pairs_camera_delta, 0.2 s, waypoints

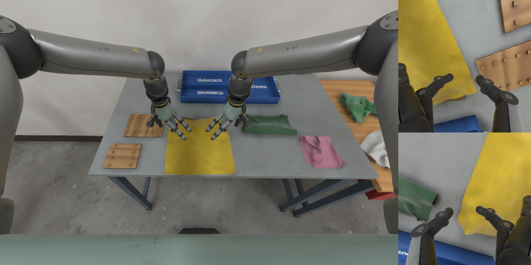R 138 -26 741, 1 58 81, -89 38 -26, 43, tips 0 -31 145, 23 102 129, 0 29 147, -23 103 129. L -143 -24 743, 0 58 81, -90 -36 26, 43, tips 0 31 145, 23 -103 129, 0 -30 147, -23 -102 129. Base. Head 0 54. Camera 670, 0 -58 -82

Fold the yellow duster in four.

R: position x=-1 y=+8 z=-3 rotation rx=-0.6 ry=-5.2 rz=-7.3 grip=+1 thumb thumb_x=+0 thumb_y=+0 thumb_z=+0 index index_x=+0 index_y=+0 index_z=+0 middle middle_x=+0 middle_y=+1 middle_z=+0 ring ring_x=+0 ring_y=-1 ring_z=+0 | L: position x=+1 y=+8 z=-4 rotation rx=-0.1 ry=+5.2 rz=+7.4 grip=+2 thumb thumb_x=+0 thumb_y=+1 thumb_z=+0 index index_x=+0 index_y=+0 index_z=+0 middle middle_x=+0 middle_y=+0 middle_z=+0 ring ring_x=+0 ring_y=+0 ring_z=+0 | base forward=+0 left=+0 turn_left=+0.0 | head pan=-0.1 tilt=+0.0
